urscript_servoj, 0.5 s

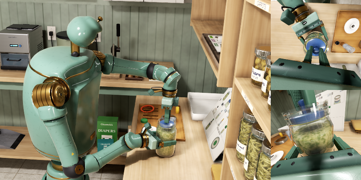R joints 23 5 -56 95 -26 -25 -127, 489 128 79, 75 65 -11, 66 -75 1, 98. L joints 85 30 -72 101 128 -130 116, 482 122 180, -1 -1 -100, -1 100 -1, 21. Torso joints 304. Base. Camera 710 -1368 901, -24 90 -36, 96 26 3
servoj([0.4066, 0.0899, -0.9737, 1.6587, -0.4469, -0.4402, -2.2198]) # right
rq_move(29) # right
servoj([1.4861, 0.5239, -1.2490, 1.7684, 2.2344, -2.2633, 2.0187]) # left
rq_move(206) # left
set_torso([0.304])
set_base([0.000, 0.000, 0.0000])

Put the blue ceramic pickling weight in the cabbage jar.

servoj([0.4044, 0.0893, -0.9725, 1.6595, -0.4484, -0.4373, -2.2183]) # right
rq_move(52) # right
servoj([1.4369, 0.5232, -1.2463, 1.7707, 2.1700, -2.2377, 1.9932]) # left
rq_move(255) # left
set_base([0.000, 0.000, 0.0002])
